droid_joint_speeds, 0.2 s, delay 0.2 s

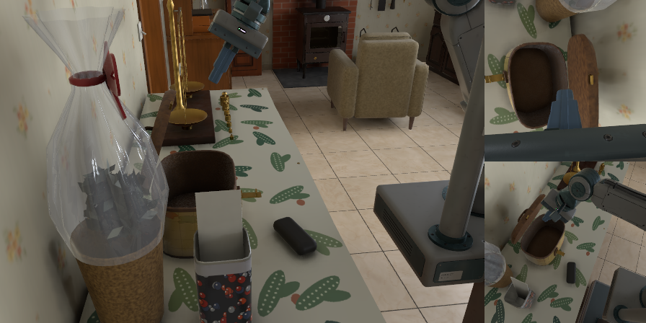R joints -92 21 -13 71 19 58 76, 91 637 1313, -12 53 -84, 3 85 53, 0. Torso joints 587. Camera -777 665 1561, 88 -8 -46, -10 -99 -2

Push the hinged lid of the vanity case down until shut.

[0.11, 0.30, 0.06, -0.37, 0.11, -0.18, -0.09, 1.00, 0.000]
